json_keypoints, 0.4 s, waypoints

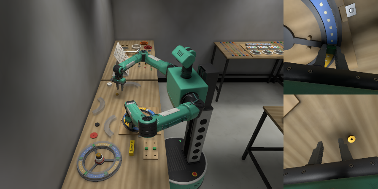R 540 -340 125, 0 0 -100, 82 -57 0, 37. L 485 80 41, -1 0 -100, 64 77 -1, 21. Base. Camera 577 1145 1104, -13 -80 -58, -99 17 -1
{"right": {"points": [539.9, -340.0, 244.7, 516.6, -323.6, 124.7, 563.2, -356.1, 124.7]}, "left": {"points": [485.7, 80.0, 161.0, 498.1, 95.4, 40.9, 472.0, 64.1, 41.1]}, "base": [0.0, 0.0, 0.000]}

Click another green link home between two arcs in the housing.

{"right": {"points": [539.2, -340.0, 245.3, 516.0, -323.7, 125.3, 562.6, -356.2, 125.3]}, "left": {"points": [485.7, 79.8, 162.2, 503.2, 101.4, 42.0, 466.8, 57.8, 42.3]}, "base": [0.0, 0.1, 0.000]}
